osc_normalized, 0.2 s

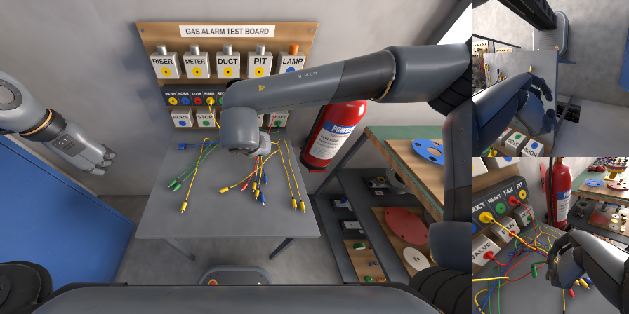R 490 -38 911, 49 34 -80, 24 -94 -25, 0, tips 16 42 106, 24 48 108, 6 45 64, -14 43 56. L 407 372 955, 62 30 -72, 44 63 64, 7, tips 17 -30 107, 25 -63 108, 6 -44 75, -13 -40 67. Base. Head 0 50. Camera 127 0 1282, 65 0 -76, 0 -100 0

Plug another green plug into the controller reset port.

[-0.010, 0.086, -0.046, -0.065, 0.006, 0.189, 1.00, 0.000, 0.000, 0.000, 0.000, 0.000, 0.000, 0.000, 0.000, 0.000, 0.000, 0.000, 0.000, 0.000, 0.000, 0.000, 0.000, 0.000, 0.000, 0.86, 0.000, 0.000, 0.000, 0.000, 0.000, 0.000, 0.000, 0.000, 0.000, 0.000, 0.000, 0.000, 0.000, 0.000, 0.000, 0.000, 0.000]
